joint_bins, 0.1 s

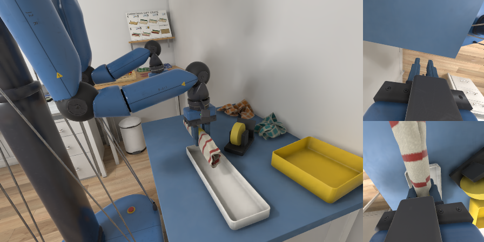R joints -7 1 98 0 -99 -86, 442 -169 65, 0 0 -100, 100 5 0, 28. L joints -3 -10 122 0 -106 -85, 379 203 131, 8 0 -100, -100 -3 -8, 21. Torso joints 753. Base. Camera 275 -688 397, 18 89 -42, 97 -24 -10

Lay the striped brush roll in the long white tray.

135 128 128 128 128 121 51 128 128 128 128 128 128 56 128 128 128 128
